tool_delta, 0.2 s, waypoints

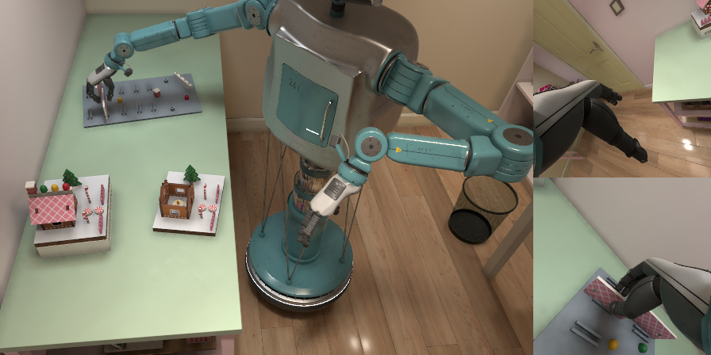R -531 1085 1369, 0 100 0, -96 0 -27, 22, tips 15 28 124, 21 65 125, 4 65 126. L 168 849 648, 0 100 0, 69 0 72, 96, tips 15 12 123, 21 -106 124, 4 -106 125. Base. Camera 1162, 4 73 68, 100 -6 0

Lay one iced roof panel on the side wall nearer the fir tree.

R500500519500500500501t500500500i500500500m500500500 B500500500
